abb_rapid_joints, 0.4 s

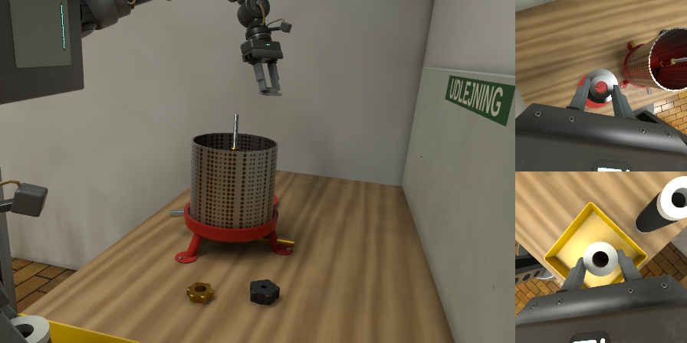R joints 107 96 -127 114 -51 1 -118, 359 -518 129, 29 27 -92, 69 -73 0, 55. L joints 121 38 -120 100 -53 15 -68, 605 238 343, 28 -27 -92, -69 -72 1, 39. Torso joints 746. Base. Camera 600 -858 426, -1 96 -28, 100 3 7
T_ROB_R: MoveAbsJ [107.2,96.1,-127.4,113.7,-51.4,1.1,-118.2], vmax, fine, tool0;
T_ROB_R: g_MoveTo 55.2;
T_ROB_L: MoveAbsJ [121.2,37.8,-120.1,99.9,-53.2,15.0,-67.8], vmax, fine, tool0;
T_ROB_L: g_MoveTo 39.2;
Set_torso [745.6];
Set_base [0.0,0.0,0.0];

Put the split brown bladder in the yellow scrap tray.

T_ROB_R: MoveAbsJ [107.1,95.9,-127.5,114.0,-51.5,0.4,-117.9], vmax, fine, tool0;
T_ROB_R: g_MoveTo 84.2;
T_ROB_L: MoveAbsJ [121.3,37.8,-120.1,99.9,-53.3,15.1,-67.7], vmax, fine, tool0;
T_ROB_L: g_MoveTo 0.0;
Set_base [0.1,0.0,0.0];
